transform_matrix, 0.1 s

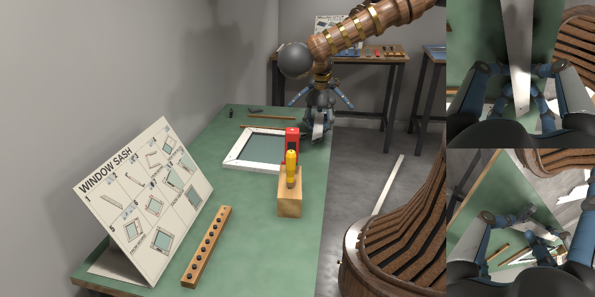R 514 -134 35, -12 45 -88, -22 86 47, 35, tips 0 -27 179, 146 0 157, 0 28 179, -146 0 157. L 469 30 17, 0 3 -100, -54 -84 -2, 49, tips 0 35 177, 34 -4 177, 2 -34 177, -36 3 177. Base. Camera 84 1424 653, 48 -74 -46, -85 -52 -6
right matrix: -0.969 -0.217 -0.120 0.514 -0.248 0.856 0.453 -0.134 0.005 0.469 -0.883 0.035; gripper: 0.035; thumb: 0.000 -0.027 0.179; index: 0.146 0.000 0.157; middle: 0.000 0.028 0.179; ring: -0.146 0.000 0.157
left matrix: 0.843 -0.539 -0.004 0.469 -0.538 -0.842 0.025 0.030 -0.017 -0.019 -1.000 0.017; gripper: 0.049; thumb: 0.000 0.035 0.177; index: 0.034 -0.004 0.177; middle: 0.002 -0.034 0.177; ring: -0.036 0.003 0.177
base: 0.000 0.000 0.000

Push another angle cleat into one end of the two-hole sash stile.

right matrix: -0.969 -0.226 -0.101 0.521 -0.248 0.889 0.386 -0.162 0.003 0.399 -0.917 0.049; gripper: 0.034; thumb: 0.000 -0.026 0.178; index: 0.145 0.000 0.158; middle: 0.000 0.028 0.178; ring: -0.145 0.000 0.158
left matrix: 0.843 -0.538 -0.003 0.470 -0.538 -0.842 0.035 0.030 -0.021 -0.028 -0.999 0.015; gripper: 0.033; thumb: 0.000 0.022 0.172; index: 0.019 0.011 0.171; middle: -0.011 -0.016 0.168; ring: -0.020 -0.011 0.170
